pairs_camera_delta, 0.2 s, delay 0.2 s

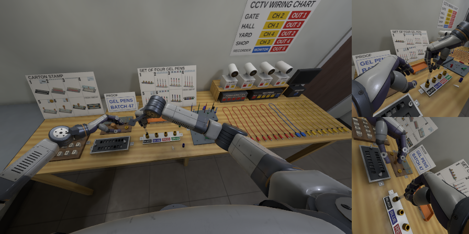R -176 42 647, -5 66 75, -73 -53 43, 0, tips 15 39 124, 24 55 126, 7 51 124, -10 41 61, -21 40 55. L -297 52 621, 72 36 59, -14 91 -39, 24, tips 15 -27 124, 21 -66 126, 4 -66 126, -12 -67 122, -27 -69 109. Base. Head -7 49. Camera 655, 0 -66 -75

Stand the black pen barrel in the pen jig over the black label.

R: position x=+1 y=-2 z=-3 rotation rx=-2.2 ry=-1.1 rz=+1.0 thumb thumb_x=+2 thumb_y=+4 thumb_z=-1 index index_x=-1 index_y=-4 index_z=-1 middle middle_x=+0 middle_y=+0 middle_z=+0 ring ring_x=+0 ring_y=+0 ring_z=+0 little little_x=+0 little_y=+0 little_z=+0 | L: position x=+0 y=+0 z=+0 grip=+1 thumb thumb_x=+0 thumb_y=+0 thumb_z=+0 index index_x=+0 index_y=+0 index_z=+0 middle middle_x=+0 middle_y=+0 middle_z=+0 ring ring_x=+0 ring_y=+0 ring_z=+0 little little_x=+0 little_y=+0 little_z=+0 | base forward=+0 left=+0 turn_left=+0.0
